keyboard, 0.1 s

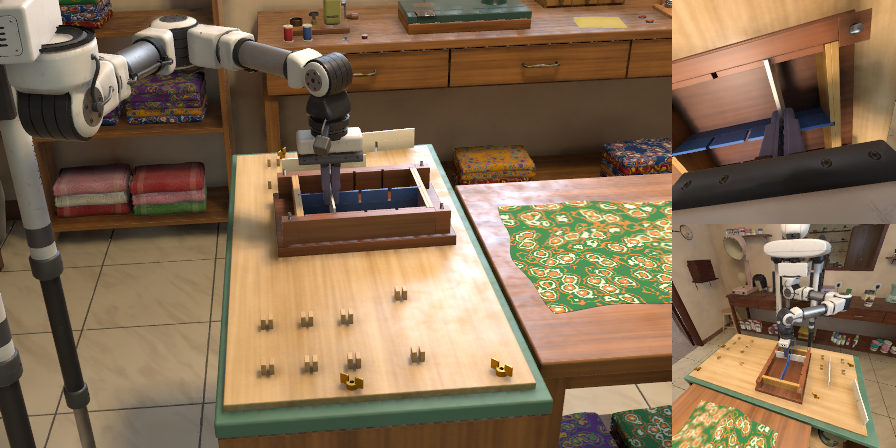R -25 665 1372, 0 100 0, -100 0 -10, 3. Base. Camera 743, -1 46 89, 100 2 0

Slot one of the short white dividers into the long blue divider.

> f3 x2
